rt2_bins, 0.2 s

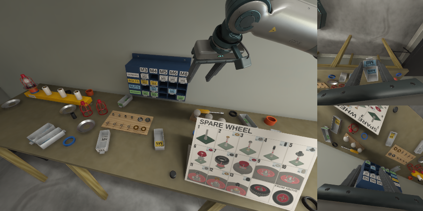R 572 -198 381, 50 3 -87, -5 100 0, 68. L 315 869 151, 50 -3 -86, 4 100 -1, 51. Base. Head -5 40. Camera 138 -4 618, 76 -6 -64, -8 -100 0

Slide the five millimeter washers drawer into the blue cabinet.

0 128 117 121 128 128 128 120 132 114 135 128 128 128 175 128 128 128 128 128
